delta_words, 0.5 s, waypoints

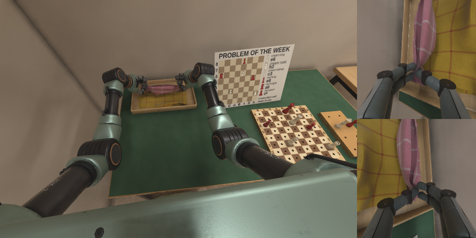R 11 583 611, -41 77 49, -9 -57 82, 0, tips 0 -4 142, 12 9 146, -12 10 145. L -193 584 589, 29 77 57, 9 57 -82, 0, tips 0 5 143, 12 -8 146, -12 -10 145. Base. Head -9 57. Camera 670, 0 84 54, 100 0 0

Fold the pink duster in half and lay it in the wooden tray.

R right 5 down 39 near 49 tipnear 1t500505497i500493497m500495498 L right 6 down 39 near 51 tipnear 2 tipright 1t500494497i500507497m500507497 B500500500
